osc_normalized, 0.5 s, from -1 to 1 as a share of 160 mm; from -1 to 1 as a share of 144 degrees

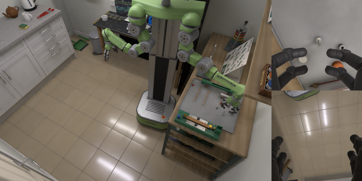R 21 -513 143, 0 0 -100, 95 -31 0, 126, tips 18 -74 147, 18 74 147, -18 74 147, -18 -74 147. L 276 642 76, 0 -1 -100, -49 -87 1, 33, tips 18 24 130, 18 -25 131, -18 -24 130, -18 24 130. Base. Camera 1246 241 1341, -57 -24 -79, -34 94 -4

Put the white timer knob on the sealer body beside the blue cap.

[0.000, 0.002, 0.001, 0.000, 0.000, 0.000, -1.00, 0.000, 0.000, 0.000, 0.000, 0.000, 0.000, 0.000, 0.000, 0.000, 0.000, 0.000, 0.000, -0.172, 0.294, -0.215, -0.001, 0.001, 0.136, 0.48, 0.000, 0.000, 0.000, 0.000, 0.000, 0.000, 0.000, 0.000, 0.000, 0.000, 0.000, 0.000, 0.000, 0.000, 0.000]
